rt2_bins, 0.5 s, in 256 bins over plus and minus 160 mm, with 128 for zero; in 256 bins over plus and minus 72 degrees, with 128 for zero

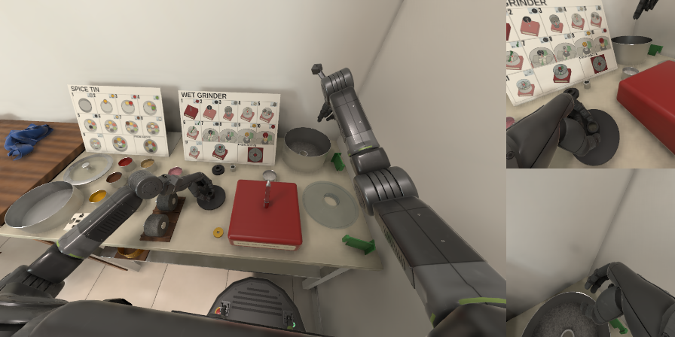R 721 -201 195, 28 19 -94, 58 -81 0, 24, tips 15 28 124, 24 66 125, 6 67 126, -10 41 66, -21 39 60. L 413 217 30, -9 -52 -85, -99 16 0, 11, tips 15 -28 124, 15 -66 125, 7 -43 71, -10 -40 63, -21 -39 57. Base. Head 7 47. Camera 87 11 575, 65 8 -75, 12 -99 0

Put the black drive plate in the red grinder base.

0 128 128 128 128 128 128 191 128 128 128 128 128 128 128 128 128 128 128 128 128 128 128 126 119 208 128 128 117 255 128 128 128 128 128 128 128 128 125 128 128 126 127 127 125 128 128 128 128 128
